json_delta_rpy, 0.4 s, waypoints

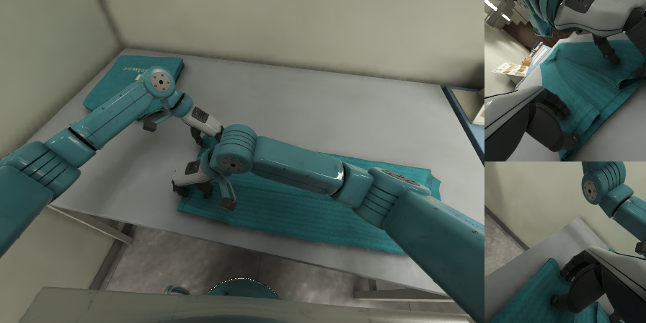R 376 135 18, 0 2 -100, 12 99 2, 38, tips 15 20 124, 21 73 125, 4 74 125. L 532 115 18, 5 -3 -100, 16 99 -2, 38, tips 15 -20 124, 21 -73 125, 4 -73 126. Base. Head 3 56. Camera 161 4 494, 56 3 -83, 5 -100 0

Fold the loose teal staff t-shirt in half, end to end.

{"right": {"position": {"x": -0.1, "y": -0.2, "z": -3.3}, "rotation": {"roll": -0.1, "pitch": 0.1, "yaw": 0.0}, "grip": 0.34, "thumb": {"thumb_x": 0.0, "thumb_y": 5.1, "thumb_z": 0.7}, "index": {"index_x": 0.0, "index_y": -3.1, "index_z": 0.0}, "middle": {"middle_x": 0.9, "middle_y": -3.2, "middle_z": -0.2}}, "left": {"position": {"x": 0.0, "y": -0.2, "z": -3.4}, "rotation": {"roll": 0.0, "pitch": 0.1, "yaw": 0.0}, "grip": 0.36, "thumb": {"thumb_x": 0.0, "thumb_y": -2.8, "thumb_z": -0.1}, "index": {"index_x": 0.0, "index_y": 3.1, "index_z": -0.2}, "middle": {"middle_x": 0.9, "middle_y": 2.7, "middle_z": -0.2}}, "head": {"pan": 0.2, "tilt": -0.1}}
